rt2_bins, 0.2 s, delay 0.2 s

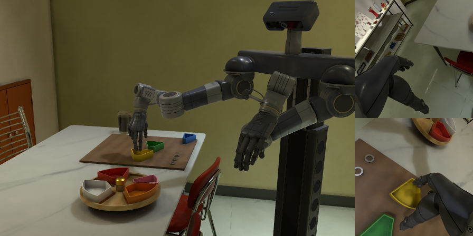R 304 -577 85, -21 -14 -97, 82 51 -25, 96, tips 14 -9 124, 24 102 125, 7 102 125, -10 40 66, -21 39 59. L 493 144 243, 0 0 -100, -100 -1 0, 96, tips 15 12 123, 21 -106 124, 4 -106 125, -12 -107 122, -28 -104 102. Base. Camera 1372 729 627, -68 -69 -25, -71 70 1

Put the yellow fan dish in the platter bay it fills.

0 135 132 124 140 112 132 0 128 128 128 128 128 128 128 128 128 128 128 128 128 128 128 128 128 128 128 128 128 0 128 128 128 128 128 128 128 128 128 128 128 128 128 128 128 128 128 128
